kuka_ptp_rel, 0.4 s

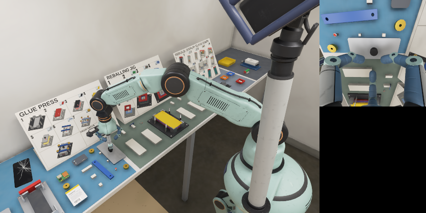R joints -26 54 58 -4 62 64, 572 287 69, -1 -1 -100, 80 -60 -1, 40, tips 0 -28 133, 24 14 133, -24 14 133. Torso joints 280. Base. Camera -95 710 839, 51 -62 -59, -78 -63 -1

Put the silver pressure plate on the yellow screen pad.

PTP_REL {A1 -0.25, A2 2.39, A3 -0.96, A4 -0.25, A5 -1.56, A6 0.63}
GRIP(40.2)
